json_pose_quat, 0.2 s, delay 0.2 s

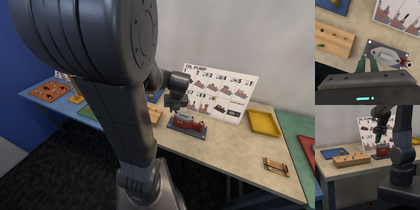R 328 -220 999, 26 -7 -96, -23 -97 1, 14. Camera -90 -21 1477, 70 -18 -69, -25 -97 0
{"arm": {"position": [0.328, -0.220, 0.999], "rotation": [0.019, 0.984, -0.116, 0.132], "gripper": 0.014}}

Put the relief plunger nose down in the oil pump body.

{"arm": {"position": [0.365, -0.143, 0.986], "rotation": [-0.001, 0.971, 0.011, 0.238]}}
